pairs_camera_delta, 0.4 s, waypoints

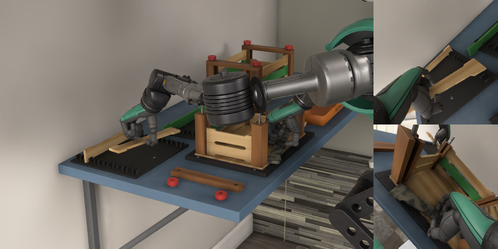R 253 61 1701, 3 93 36, -96 -8 28, 14, tips 17 26 107, 17 66 108, 6 43 74, -10 40 66, -21 39 59. L -118 53 1656, 2 94 35, 76 21 -61, 13, tips 18 -27 106, 18 -65 108, 6 -45 63, -10 -43 56, -22 -42 51. Base. Camera 667, -3 -94 -35

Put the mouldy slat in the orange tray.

R: position x=+0 y=+1 z=+0 rotation rx=+0.0 ry=+0.1 rz=-0.3 grip=-4 thumb thumb_x=+0 thumb_y=+3 thumb_z=-2 index index_x=+1 index_y=-4 index_z=-2 middle middle_x=+0 middle_y=+0 middle_z=-3 ring ring_x=+0 ring_y=+0 ring_z=-4 little little_x=+0 little_y=+0 little_z=-3 | L: position x=+0 y=+0 z=+0 rotation rx=-0.1 ry=+0.6 rz=+0.5 grip=-13 thumb thumb_x=+0 thumb_y=-2 thumb_z=-2 index index_x=+1 index_y=+6 index_z=-2 middle middle_x=+0 middle_y=+0 middle_z=+0 ring ring_x=+0 ring_y=+0 ring_z=+0 little little_x=+1 little_y=+0 little_z=+1 | base forward=+0 left=+0 turn_left=+0.0
